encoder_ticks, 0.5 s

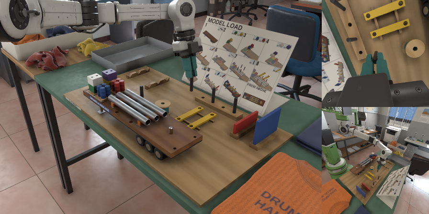R joints -24 76 87 61 -92 -82 80, 893 -167 144, -11 -25 -96, -90 44 -1, 11. Torso joints 445. Base. Camera -16 -607 606, 73 46 -51, 52 -85 -2
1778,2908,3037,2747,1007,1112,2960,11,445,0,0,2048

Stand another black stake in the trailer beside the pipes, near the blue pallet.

1590,2912,3067,3074,1003,1046,2983,0,445,0,0,2048
